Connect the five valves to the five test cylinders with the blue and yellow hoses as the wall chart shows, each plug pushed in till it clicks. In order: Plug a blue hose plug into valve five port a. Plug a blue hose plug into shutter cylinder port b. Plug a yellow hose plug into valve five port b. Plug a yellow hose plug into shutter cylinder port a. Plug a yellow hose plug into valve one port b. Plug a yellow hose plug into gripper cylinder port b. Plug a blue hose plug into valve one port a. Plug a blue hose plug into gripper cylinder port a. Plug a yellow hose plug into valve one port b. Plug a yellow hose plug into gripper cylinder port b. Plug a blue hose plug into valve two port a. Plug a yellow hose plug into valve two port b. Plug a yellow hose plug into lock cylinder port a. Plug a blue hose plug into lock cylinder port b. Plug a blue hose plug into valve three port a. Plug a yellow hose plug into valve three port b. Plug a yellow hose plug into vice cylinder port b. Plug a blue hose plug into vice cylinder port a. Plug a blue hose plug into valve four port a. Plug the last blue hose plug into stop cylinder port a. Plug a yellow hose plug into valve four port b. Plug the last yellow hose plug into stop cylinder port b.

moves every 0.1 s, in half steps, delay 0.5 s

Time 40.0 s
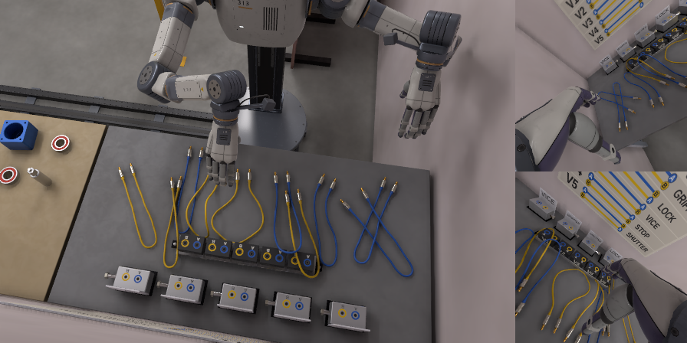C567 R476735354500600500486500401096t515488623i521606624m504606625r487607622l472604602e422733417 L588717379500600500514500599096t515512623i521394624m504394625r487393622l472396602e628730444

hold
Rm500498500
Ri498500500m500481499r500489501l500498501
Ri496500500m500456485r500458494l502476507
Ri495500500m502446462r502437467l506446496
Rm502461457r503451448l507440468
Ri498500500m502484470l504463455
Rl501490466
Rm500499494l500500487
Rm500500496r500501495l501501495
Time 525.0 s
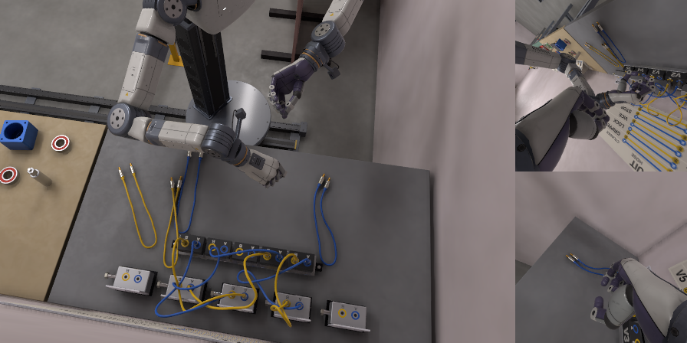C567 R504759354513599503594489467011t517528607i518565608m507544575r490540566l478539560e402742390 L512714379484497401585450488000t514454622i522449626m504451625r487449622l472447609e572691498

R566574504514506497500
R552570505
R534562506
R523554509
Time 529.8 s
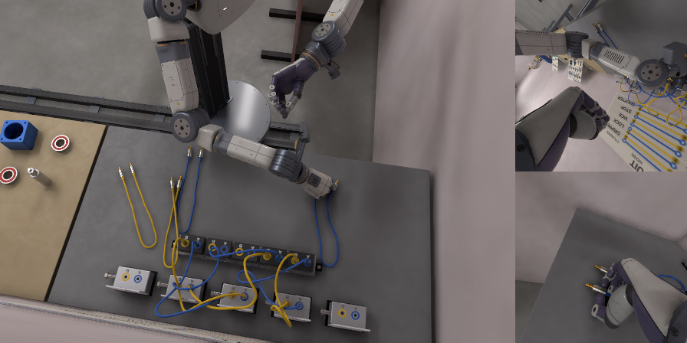C567 R545798362516596522588496453005t518533605i518562607m506543573r490540565l478539559e442761398 L512714379484497401585450488000t514454622i522449626m504451625r487449622l472447609e572691498

Rt500505497i501493496m500500498r500500498l501500498
Rt501511494i502488493m500500497r500500497
Rt501514493i502487492m500500497r500500497l501500497
Rm500500497r500500497
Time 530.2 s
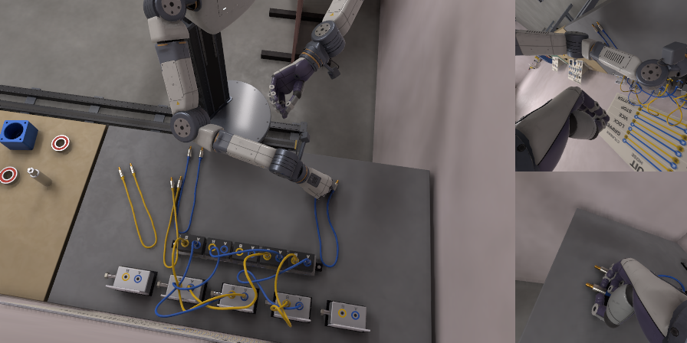C567 R544797362516596522588496453003t518534606i518560608m506543574r490540566l478540559e442761398 L512713380484497401585450488000t514454622i522449626m504451625r487449622l472447609e572691498

Ri503487493m500500497r500500497l501500498
Rm500500497r500500497l500500498
R500500500m500500497r500500497l500500498
R500494500
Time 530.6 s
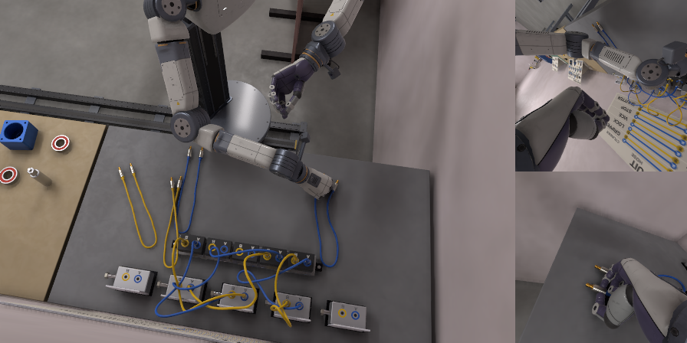C567 R545798362516596522588496453001t518535605i518558607m506543572r490540564l479540558e442761398 L512714379484497401585450488000t514454622i522449626m504451625r487449622l472447609e572691498

R500488498t501512494i502488494m500500497r500501497l500501498
R500480498t501507497i501492497m500500497l500501498
R498474500t501505498i501494498l500501498
R500480500i501494497m500501498r500501499
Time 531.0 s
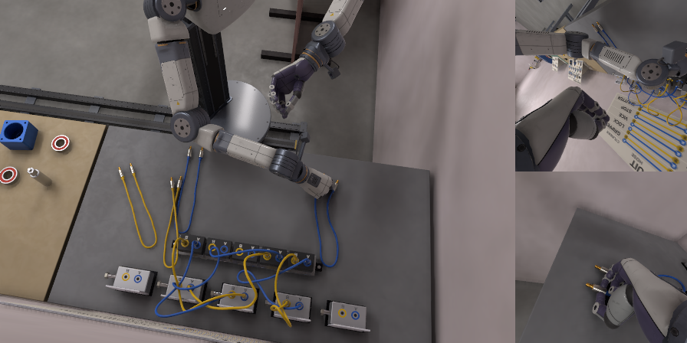C567 R545798362516596522588496453000t518536605i518558607m506543568r490540560l479540555e442761398 L512714379484497401585450488000t514454622i522449626m504451625r487449622l472447609e572691498

Rl500501499
R500500500m500501499r499502499
hold
R500498500t500506497i501493496
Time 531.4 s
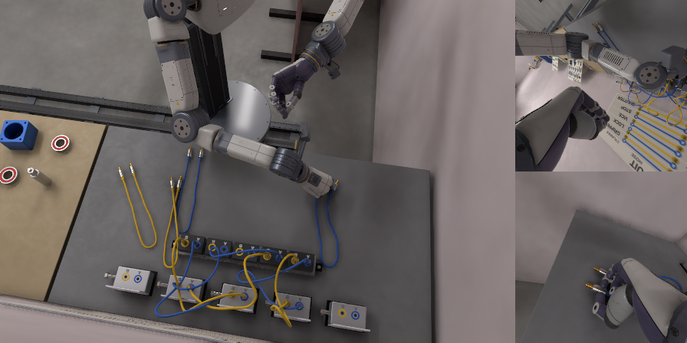C567 R545795362516596523588497453000t518536605i518558608m506543564r490541557l478541552e442760397 L512714379484497401585450487000t514454622i522449626m504451625r487449622l472447609e572691498

R500482500t501509496i502491495
R498460498
R491436491t501510495i502490494
R485422483
R470418468
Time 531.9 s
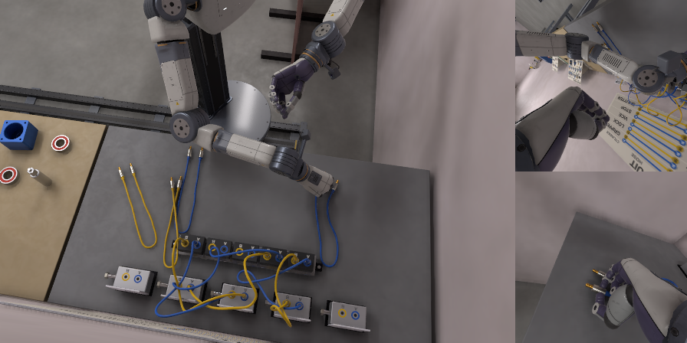C567 R544793362516596522588497453001t518535606i518558608m506545563r490543556l478542551e441760397 L512714379484497401585450487000t514454622i522449626m504451625r487449622l472447609e572691498

R455420453
R442434443494498502500e466460470
R440452442484494505500
R443468447474492508500
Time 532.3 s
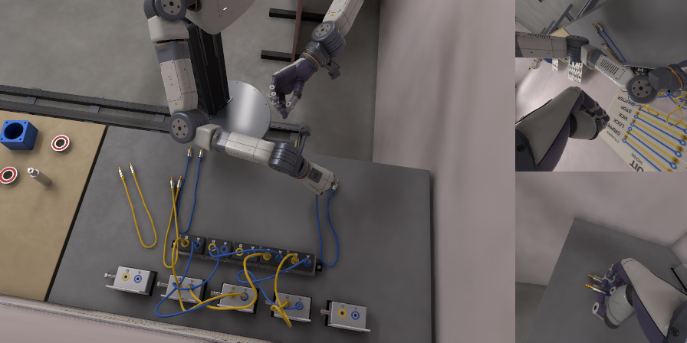C567 R543784361516596522588496453001t518535606i518558608m506545562r490543556l478542551e441757395 L512714379484497401585450487000t514454622i522449626m504451625r487449622l472447609e572691498

R451478455468490508500
R456486461464490508500
R460490464463490510500
R462494468463490510500
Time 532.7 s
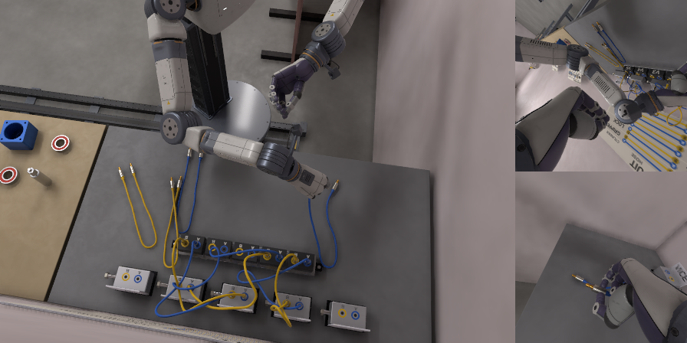C567 R534769351515597520589496454001t518536605i518558607m506545562r490543556l478542551e437750389 L512714379484497401585450487000t514454622i522449626m504451625r487449622l472447609e572691498

R464494470465490510500
R464496472464490508500
R464496470462490508500
R464500470463490510500
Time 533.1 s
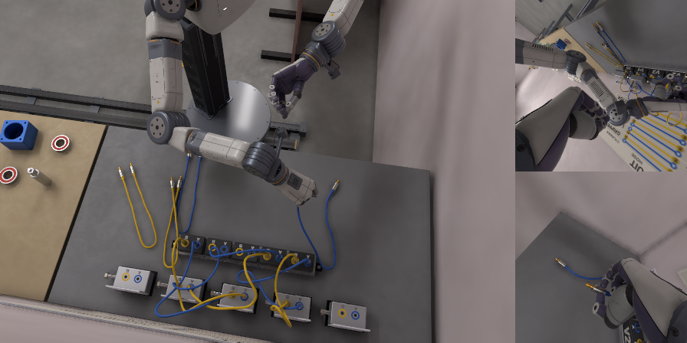C567 R524765341509600498592491461001t518536605i518558607m506545562r490543556l478542551e429746386 L512714379484497401585450487000t514454622i522449626m504451625r487449622l472447609e572691498

R466500470465490510500
R466500472464490508500
R464500470462490508500
R464500470462490508500
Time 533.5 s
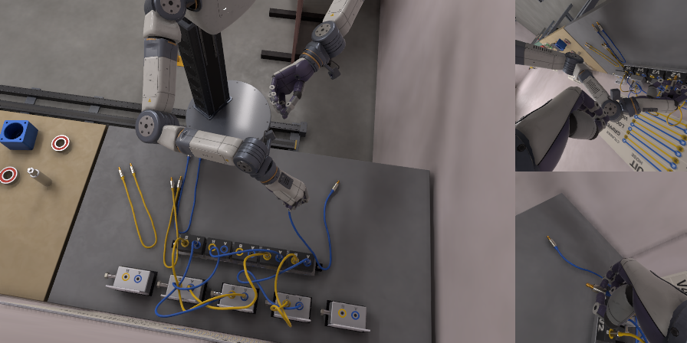C567 R516764334503596473595489471001t518536605i518558607m506545562r490543556l478542551e421744386 L512714379484497401585450487000t514454622i522449626m504451625r487449622l472447609e572691498

R464502470464490508500
R464504468465490510500
R462502466463490510500
R460502466462490508500
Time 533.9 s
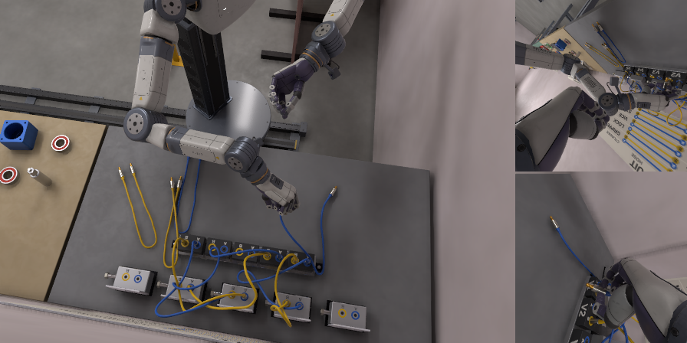C567 R509764327500586449597489481001t518536605i518558607m506545562r490543556l478542551e413743386 L512714379484497401585450487000t514454622i522449626m504451625r487449622l472447609e572691498

R458502465464490508500
R454502461464490508500t502511495i502489494
R451500455464490508500t502510496i502490495
R445500445470492508500t502511495i502489494
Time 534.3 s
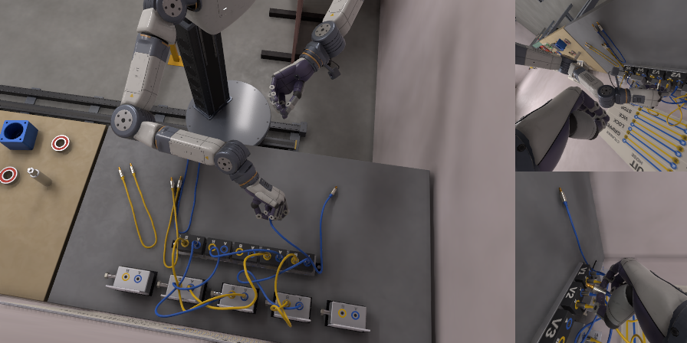C567 R501763320499570429599492490001t517536605i518558607m506545562r490543556l478542551e405741388 L512714379484497401585450487000t514454622i522449626m504451625r487449622l472447609e572691498

R440502438478494505500t502510495i502490495
R451526451488498503500
R472554472
R503556488t502511495i502489494
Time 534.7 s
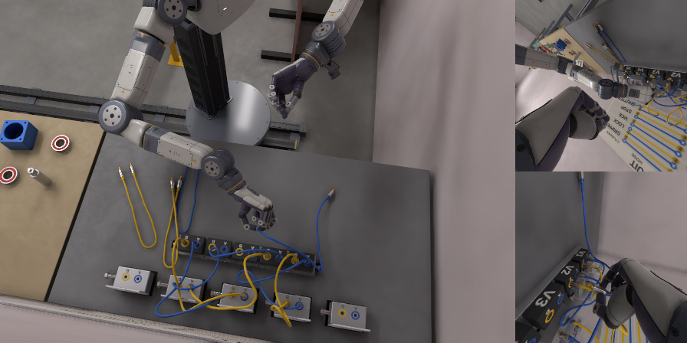C567 R492763312501550413600497499001t518536606i518558607m506545562r490543556l478542551e396739390 L512714379484497401585450487000t514454622i522449626m504451625r487449622l472447609e572691498

R525536490t502510495i502490494
R536518494i502490495
R532506496
R518500497t501510495
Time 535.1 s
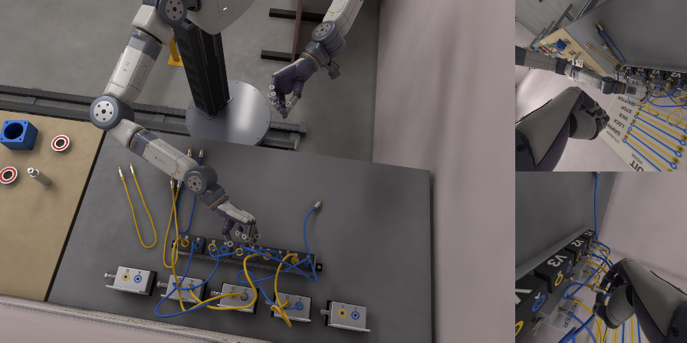C567 R482766301503538407600500503001t518536606i518558608m506545562r490543556l478542551e391736392 L512714379484497401585450487000t514454622i522449626m504451625r487449622l472447609e572691498

hold
hold
hold
R504504500500498500500
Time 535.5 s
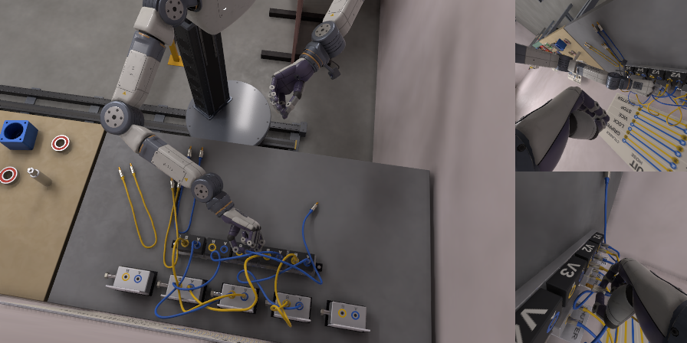C567 R486772299502538407600500503001t518535606i519558608m506545562r490543556l478542551e396742392 L512714379484497401585450488000t514454622i522449626m504451625r487449622l472447609e572691498

R508508500
R506510500
R502512500
R500512500
R500512502
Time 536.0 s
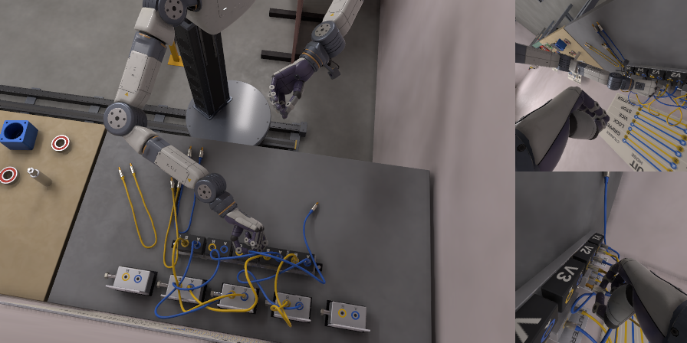C567 R488772299502538407600500503001t518535606i518558608m506545562r490543556l478542551e398743391 L512714379484497401585450488000t514454622i522449626m504451625r487449622l472447609e572691498

R498510502
R498512502
R498510502
R498508504
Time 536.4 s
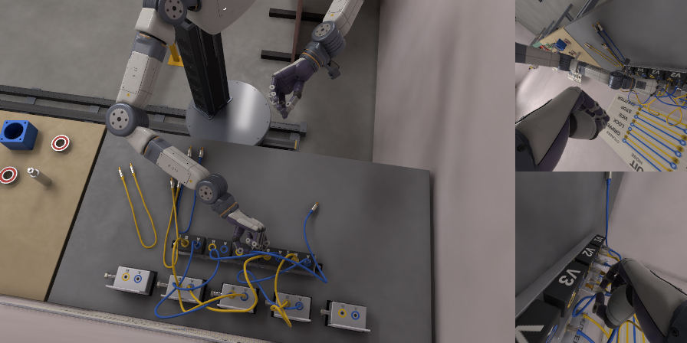C567 R489774299503538407600500503001t518535606i518558608m506545562r490543556l478542551e399744391 L512714379484497401585450488000t514454622i522449626m504451625r487449622l472447609e572691498

R498510504
R498514504t501511494i502489493
R498518502t502513493i503487492
R496522500t503515492i503485491
